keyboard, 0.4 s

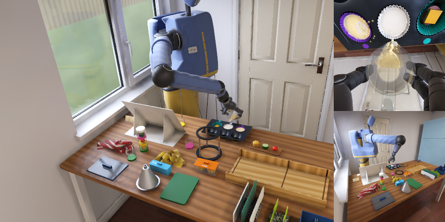R 371 1025 1776, 39 81 44, -75 1 66, 70, tips 0 -47 176, 15 47 178, -15 45 178. Base. Camera 1132, -5 47 88, 99 10 0

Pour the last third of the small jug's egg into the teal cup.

> r2 w1 k2 j1 x14
